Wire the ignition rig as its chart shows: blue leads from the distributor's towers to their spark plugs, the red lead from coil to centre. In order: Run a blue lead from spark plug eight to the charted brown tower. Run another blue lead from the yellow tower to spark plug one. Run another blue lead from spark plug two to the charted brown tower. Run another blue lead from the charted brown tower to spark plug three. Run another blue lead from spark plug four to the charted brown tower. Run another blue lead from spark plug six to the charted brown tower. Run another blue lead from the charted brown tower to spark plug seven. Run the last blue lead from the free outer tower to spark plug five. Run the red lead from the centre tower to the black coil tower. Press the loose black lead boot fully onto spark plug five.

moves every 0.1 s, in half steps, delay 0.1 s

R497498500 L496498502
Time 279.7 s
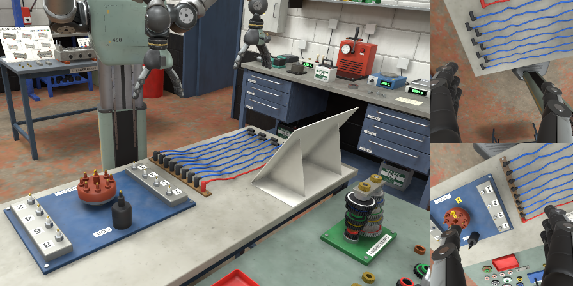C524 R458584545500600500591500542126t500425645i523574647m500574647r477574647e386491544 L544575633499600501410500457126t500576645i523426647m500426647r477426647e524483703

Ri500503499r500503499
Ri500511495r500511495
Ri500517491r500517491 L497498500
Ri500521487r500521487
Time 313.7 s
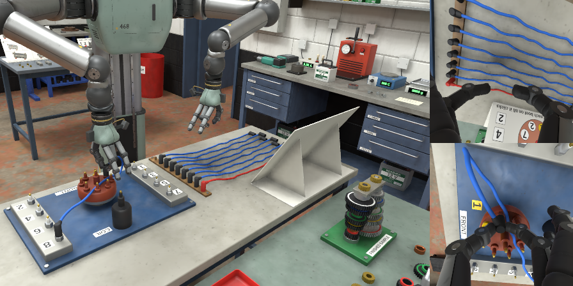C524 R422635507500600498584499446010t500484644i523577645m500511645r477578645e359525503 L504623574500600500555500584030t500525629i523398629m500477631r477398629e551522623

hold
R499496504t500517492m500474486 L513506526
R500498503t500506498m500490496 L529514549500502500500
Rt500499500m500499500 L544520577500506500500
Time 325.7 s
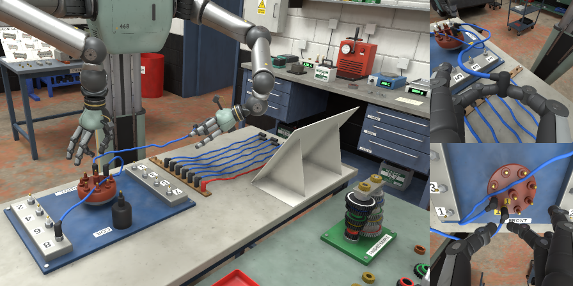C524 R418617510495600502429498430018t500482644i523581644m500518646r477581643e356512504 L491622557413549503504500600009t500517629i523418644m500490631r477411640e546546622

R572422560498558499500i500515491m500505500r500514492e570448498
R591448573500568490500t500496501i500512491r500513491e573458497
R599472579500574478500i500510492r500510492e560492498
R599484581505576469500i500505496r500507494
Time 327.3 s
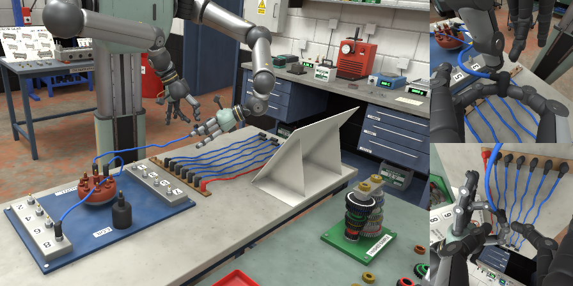C524 R487610557550587498429542557029t500476645i523603629m500522646r477603629e401525507 L492622557413549503504500600009t500517629i523418644m500490631r477411640e546546622

hold
R497498500
hold
hold
R503510502498500499500t500501500
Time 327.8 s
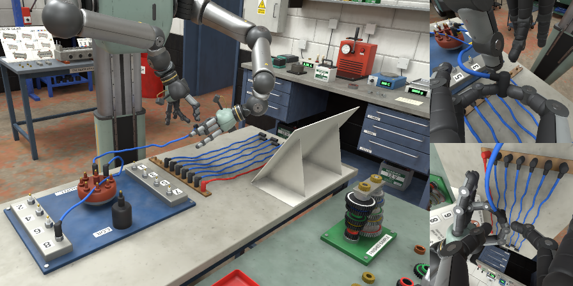C524 R486610557549587498429542557029t500476645i523603629m500522646r477603629e401525507 L492622557413548503504500600009t500517629i523418644m500490631r477411640e546546621

R509520501t500504500m500496500
R509524501497502500500t500505500e515510503
R509522501t500505500
R509514501498500499500t500505500m500496500
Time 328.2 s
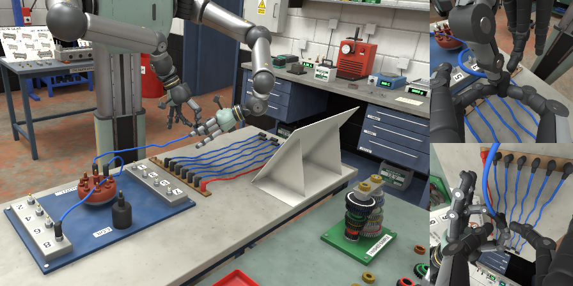C524 R489615556550587496430543557022t500480645i523603629m500519646r477603629e404528508 L492622557413549503504500600009t500517629i523418644m500490631r477411640e546546621

R502506501t500505500m500496500
R497500500t500505500m500496500
Rt500505500m500496500
Rt500499500m500496500
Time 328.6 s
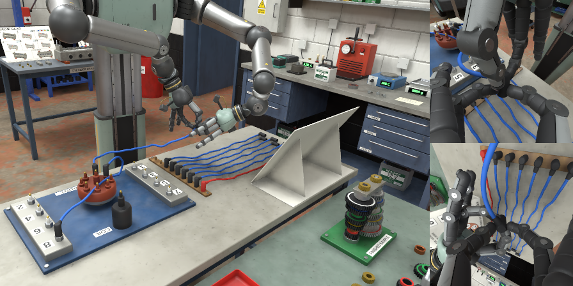C524 R489616556550587496430543556014t500484645i523603629m500516646r477603629e404529508 L492622557413549503504500600009t500517629i523418644m500490631r477411640e546546622

Rt500505498i500499501m500493498
Rt500514494i500496504m500480491r500497503
Rt500523488i500494505m500469482r500494505
Rt500524487i500493505m500467480r500493506
Rt500524488i500492506m500466480r500494505
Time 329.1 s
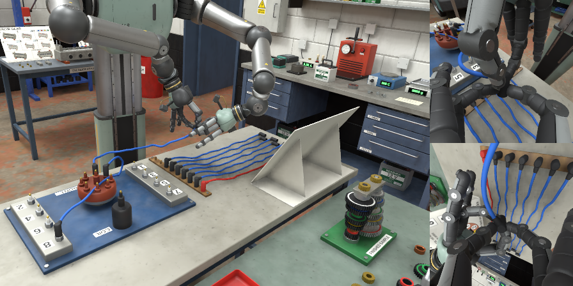C524 R489616556550587496430543556010t500486644i523598634m500513646r477599632e404529508 L492622557413548503504500600009t500516629i523418644m500489631r477411640e546546621

Ri500495504r500494505
R494496501i500498502r500493505
hold
hold
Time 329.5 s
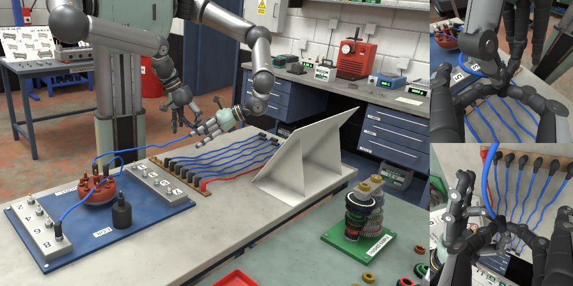C524 R489616556550587496430543556010t500486644i523589640m500513646r477591639e404529508 L491622557413549503504500600009t500516629i523418644m500489631r477411640e546546621

Ri500499500r500496502
Ri500498501r500496502
Ri500497502r500496502 Lt500495497m500509494
Ri500495503r500495503 L500498503t500501500m500501500
Ri500496502r500495503 L502498501m500499500
Lt500501500
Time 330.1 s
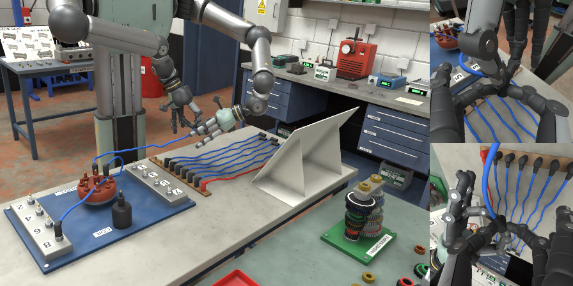C524 R489616556550587496430543556010t500486644i523585642m500513646r477584642e404529508 L492622557413549503504500600010t500517629i523418644m500489632r477411640e546546622

Lt500501500m500499500
Ri500497501r500499500 Lt500502500m500498500
R488492499504506501500 L509490501t500505500i500499499m500495500r500499499
R473484496509518504500i500496502 L530478502t500508500i500489493m500490499r500493495
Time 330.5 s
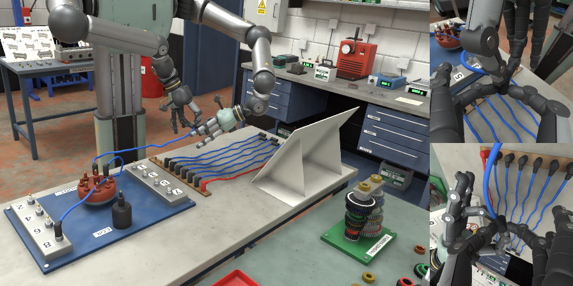C524 R488615556550587496431542558010t500486644i523581644m500514646r477581644e403528508 L493622557413548503504500600015t500519629i523419644m500487632r477412640e546545621

R461482493519536508500i500496502r500498501 L554472513495502489500t500508500i500487492m500490499r500489492
R453488487529556511500 L571476535487508474500t500504500i500487491r500489491
R448496483534570514500 L571488555480514455500t500501500i500489491r500494495
R453498484534574514500e480496493 L552504568476522440500i500491493r500496497
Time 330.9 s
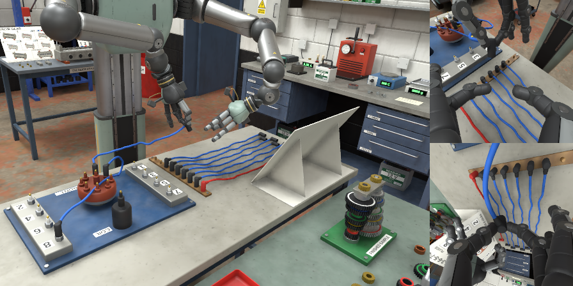C524 R479613553541591496457523588010t500486644i523578645m500514646r477579645e398528506 L508618564424565503510508599030t500525629i523405635m500477631r477403634e552536630

R454498485533574516500 L538512571475526431500r500497498
R454498485530578516500 L534516570477530428500i500496497r500496496
R453500484526578518500e494492498 L534518567482532429500r500497497e512462542
R452502481524578522500e501474498 L535520568488534430500r500496496
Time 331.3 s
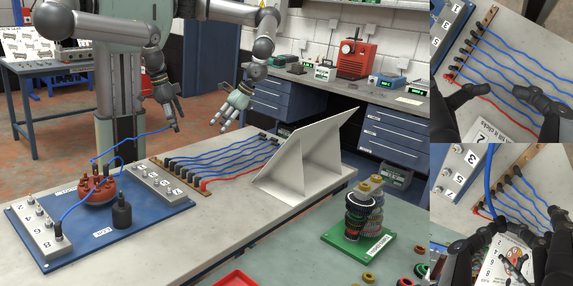C524 R469613550529596497512499599010t500486644i523578645m500514646r477579645e395527505 L518622579467594501538512592030t500525629i523397629m500477631r477401633e557527646

R444504475519574525500e501456496 L533518565492528441500r500496496
R427506471514564529500e497450498 L528516554495520458500e498498506
R408512468508544530500e481450496 L518510537498512474500e500502507
R396522464503518527500e458470490 L506504516
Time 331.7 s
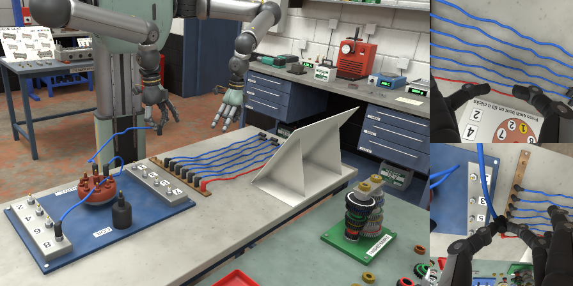C524 R453615544508600499556496583009t500486644i523578645m500514646r477579645e393517504 L525626590499600499555501584030t500525629i523397629m500477631r477401633e557525650

R406538466502504518500
R442558479 Lr500496496
R471568489
R490562498
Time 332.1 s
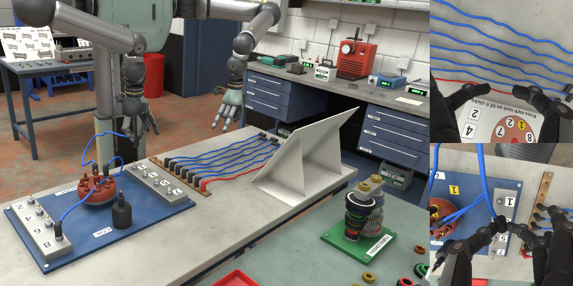C524 R439625539500600500558500582009t500486644i523578645m500514646r477579645e386519503 L525626591500600500555500583030t500525629i523397629m500477631r477402633e557525650

R499542502
Lr500496496
hold
hold
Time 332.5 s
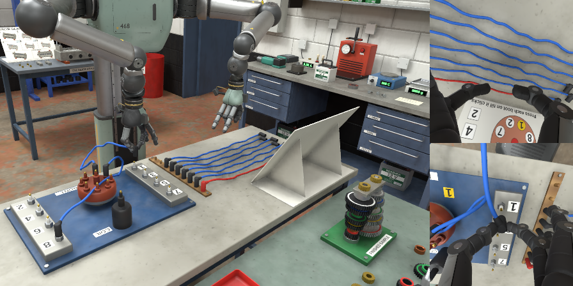C524 R439632539500600500558500582009t500486644i523578645m500514646r477579645e386526503 L525626591500600500555500583030t500525629i523397629m500477631r477402633e557525650

R497500500
Lr500496496
hold
R500500500t500522489m500465479r500499500 L497498500r500494494
